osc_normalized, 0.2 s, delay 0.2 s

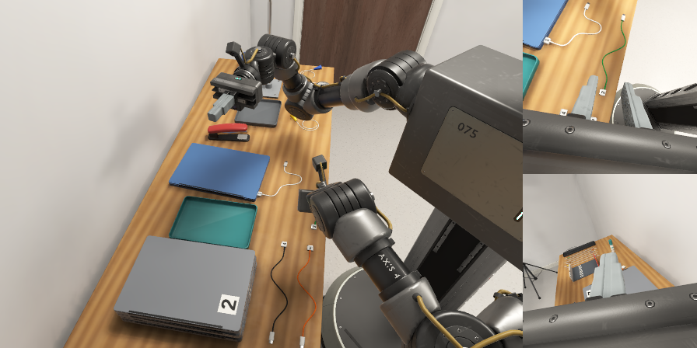R 430 -440 353, 89 45 -7, 45 -89 -4, 0. L 273 -243 155, -45 -52 -72, -76 65 0, 32. Camera 696 115 794, -40 -57 -72, -82 58 0

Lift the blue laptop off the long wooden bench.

[0.000, 0.000, 0.000, 0.000, 0.000, 0.000, 1.00, -0.021, -0.023, -0.193, 0.016, -0.001, -0.007, 0.42]
